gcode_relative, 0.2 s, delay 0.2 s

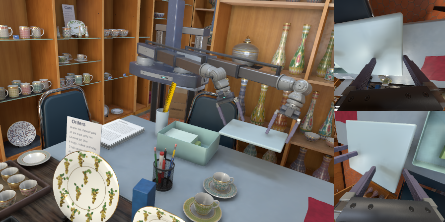R 441 695 170, -3 47 -88, 12 -87 -47, 80. L 447 904 159, 34 -18 -92, 5 98 -17, 80. Camera 1597 1015 617, -80 -49 -35, -55 83 8

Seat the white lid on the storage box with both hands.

T1 G91 G1 X26.7 Y-23.4 Z0.8 A0.0 B1.9 C0.5 S80.0
T2 G91 G1 X24.8 Y-23.5 Z0.2 A-0.1 B-0.1 C0.2 S79.9
